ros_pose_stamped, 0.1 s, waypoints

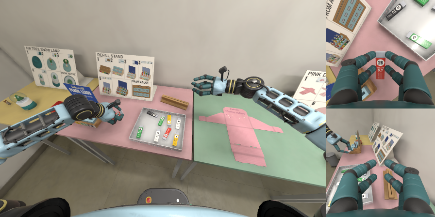R 575 -157 249, 43 87 -26, 90 -43 5, 16, tips 19 -16 131, 19 16 131, -19 16 132, -19 -16 131. L 482 245 125, 52 -16 -84, -79 -47 -40, 18, tips 19 17 131, 19 -17 131, -19 -17 131, -19 17 131. Base. Head 1 49. Camera 131 1 583, 65 1 -76, 1 -100 0
right_pose: {position: {x: 0.5750, y: -0.1572, z: 0.2489}, orientation: {x: -0.663, y: -0.435, z: -0.526, w: 0.308}}
right_gripper: {position: 0.0159}
right_thumb: {thumb_x: 0.0187, thumb_y: -0.0162, thumb_z: 0.1311}
right_index: {index_x: 0.0186, index_y: 0.0159, index_z: 0.1310}
right_middle: {middle_x: -0.0186, middle_y: 0.0164, middle_z: 0.1316}
right_ring: {ring_x: -0.0186, ring_y: -0.0162, ring_z: 0.1308}
left_pose: {position: {x: 0.4824, y: 0.2454, z: 0.1252}, orientation: {x: -0.812, y: 0.509, z: -0.277, w: 0.073}}
left_gripper: {position: 0.0178}
left_thumb: {thumb_x: 0.0185, thumb_y: 0.0168, thumb_z: 0.1308}
left_index: {index_x: 0.0186, index_y: -0.0172, index_z: 0.1308}
left_middle: {middle_x: -0.0186, middle_y: -0.0174, middle_z: 0.1305}
left_ring: {ring_x: -0.0186, ring_y: 0.0166, ring_z: 0.1311}
base: {forward: 0.0000, left: 0.0000, turn_left: 0.000}
head: {pan: 0.009, tilt: 0.861}

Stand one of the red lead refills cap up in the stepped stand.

right_pose: {position: {x: 0.5751, y: -0.1573, z: 0.2488}, orientation: {x: -0.664, y: -0.434, z: -0.526, w: 0.307}}
right_gripper: {position: 0.0161}
right_thumb: {thumb_x: 0.0187, thumb_y: -0.0169, thumb_z: 0.1311}
right_index: {index_x: 0.0186, index_y: 0.0171, index_z: 0.1310}
right_middle: {middle_x: -0.0186, middle_y: 0.0165, middle_z: 0.1316}
right_ring: {ring_x: -0.0186, ring_y: -0.0158, ring_z: 0.1308}
left_pose: {position: {x: 0.4915, y: 0.2757, z: 0.1310}, orientation: {x: -0.825, y: 0.455, z: -0.325, w: 0.080}}
left_gripper: {position: 0.0029}
left_thumb: {thumb_x: 0.0185, thumb_y: 0.0121, thumb_z: 0.1295}
left_index: {index_x: 0.0186, index_y: -0.0093, index_z: 0.1284}
left_middle: {middle_x: -0.0186, middle_y: -0.0100, middle_z: 0.1283}
left_ring: {ring_x: -0.0186, ring_y: 0.0088, ring_z: 0.1287}
base: {forward: -0.0005, left: -0.0008, turn_left: -0.001}
